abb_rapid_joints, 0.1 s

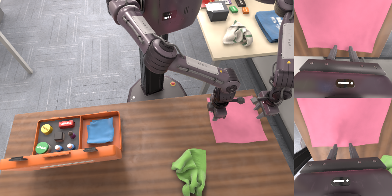R joints 86 -5 -115 64 -61 7 91, 506 71 37, 2 7 -100, 95 -33 0, 37. L joints 94 30 -131 67 -54 18 -158, 579 280 36, 0 0 -100, -94 33 0, 37. Torso joints 763. Base. Camera 784 -384 939, -47 18 -86, 37 93 -2
T_ROB_R: MoveAbsJ [86.3,-4.8,-115.5,63.9,-61.1,7.1,90.7], vmax, fine, tool0;
T_ROB_R: g_MoveTo 36.5;
T_ROB_L: MoveAbsJ [94.5,30.1,-131.2,67.0,-54.4,17.7,-158.1], vmax, fine, tool0;
T_ROB_L: g_MoveTo 36.8;
Set_torso [763.1];
Set_base [0.0,0.0,0.0];

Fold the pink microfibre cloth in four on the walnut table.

T_ROB_R: MoveAbsJ [84.9,-6.5,-117.2,60.5,-59.7,8.0,90.2], vmax, fine, tool0;
T_ROB_L: MoveAbsJ [92.3,28.7,-131.5,64.1,-52.9,17.9,-158.6], vmax, fine, tool0;
Set_base [0.0,-0.2,0.0];
